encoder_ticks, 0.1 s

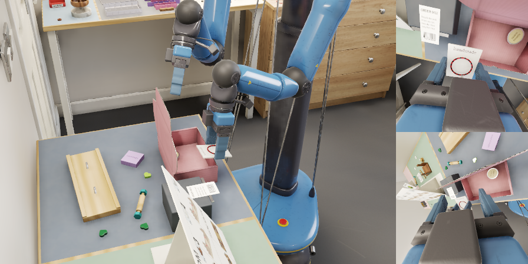R joints -22 21 120 -1 -108 73, 559 -28 261, 51 19 -84, -64 -57 -52, 77. L joints -12 20 100 -3 -109 -23, 565 121 130, 19 0 -98, -56 -82 -11, 69. Torso joints 706. Base. Camera 1406 734 914, -64 -51 -57, -63 78 0
1802,2287,3414,2040,819,2876,77,1909,2278,3183,2018,802,1781,69,706,0,0,2048

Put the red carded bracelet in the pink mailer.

1881,2351,3375,2152,813,2896,77,1858,2334,3060,2032,802,1840,59,706,0,0,2048
